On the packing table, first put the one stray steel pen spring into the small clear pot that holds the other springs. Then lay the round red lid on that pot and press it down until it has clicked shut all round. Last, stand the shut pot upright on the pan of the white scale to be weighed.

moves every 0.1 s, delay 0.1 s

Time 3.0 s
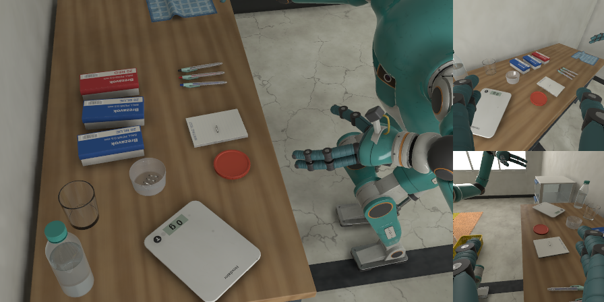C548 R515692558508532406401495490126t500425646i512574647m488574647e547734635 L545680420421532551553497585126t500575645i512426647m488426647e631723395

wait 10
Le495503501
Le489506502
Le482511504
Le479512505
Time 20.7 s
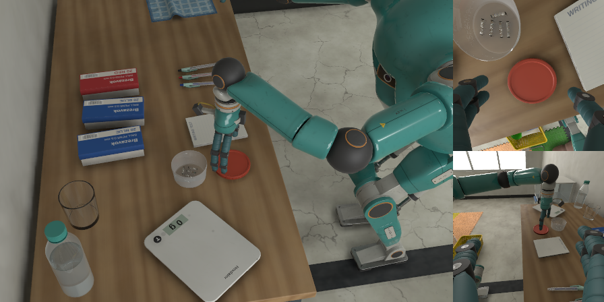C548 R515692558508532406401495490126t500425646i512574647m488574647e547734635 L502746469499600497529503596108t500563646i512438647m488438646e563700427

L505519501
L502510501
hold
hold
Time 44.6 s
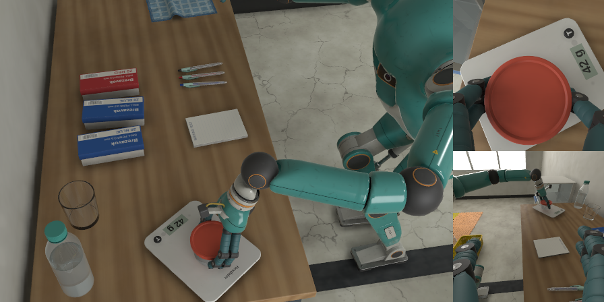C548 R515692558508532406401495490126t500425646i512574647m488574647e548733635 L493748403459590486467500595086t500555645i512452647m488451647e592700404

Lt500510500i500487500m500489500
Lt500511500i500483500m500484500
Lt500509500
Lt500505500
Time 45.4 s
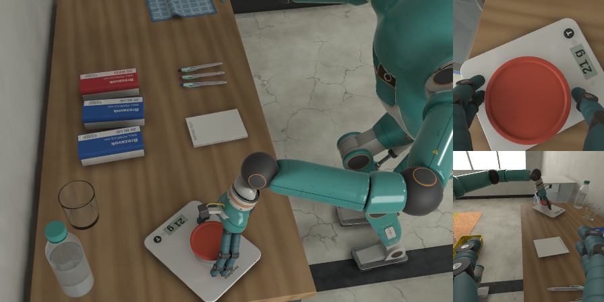C548 R515692558508532406401495490126t500425646i512574647m488574647e548733635 L493748403459590486467500595116t500568645i512434647m488434647e592700404

hold
L501493500
L501483500
L502470501
L504459501
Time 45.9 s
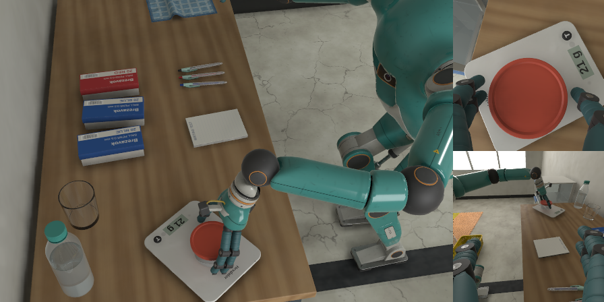C548 R515692558508532406401496490126t500425646i512574647m488574647e548733635 L493744403459590486467500595116t500567645i512434647m488434647e592698404

L506454502
L508456503
L507465503
L505476502
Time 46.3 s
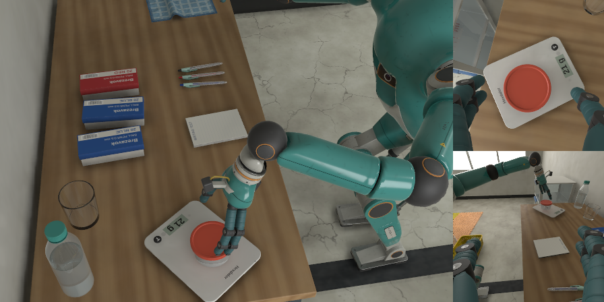C548 R515692558508532406401495490126t500425646i512574647m488574647e547733635 L496725404459590486467500595116t500567645i512434647m488434647e592692404

L503488501
hold
L500500500
hold
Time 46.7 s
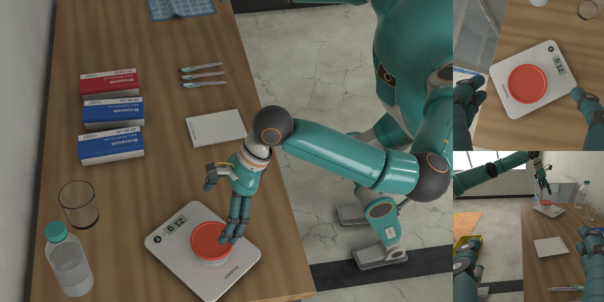C548 R515692558508532406401495490126t500425646i512574647m488574647e548733635 L497719405459590486467500595116t500567645i512434647m488434647e592690404

hold
hold
hold
hold
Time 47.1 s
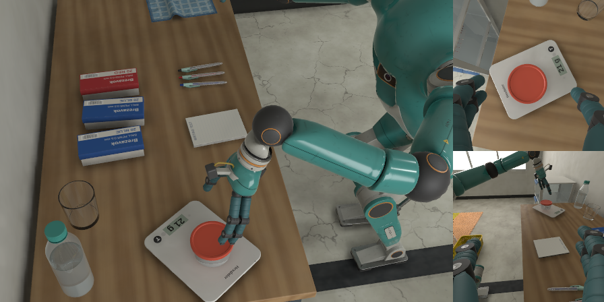C548 R515692558508532406401495490126t500425646i512574647m488574647e548733635 L497719405459590486467500595116t500567645i512434647m488434647e592690404

hold
hold
hold
hold
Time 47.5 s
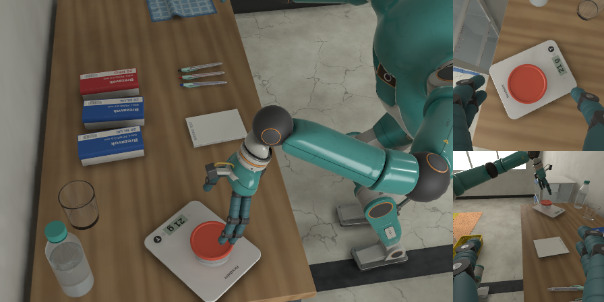C548 R515692558508532406401495490126t500425646i512574647m488574647e548733635 L497719405459590486467500595116t500567645i512434647m488434647e592690404

done
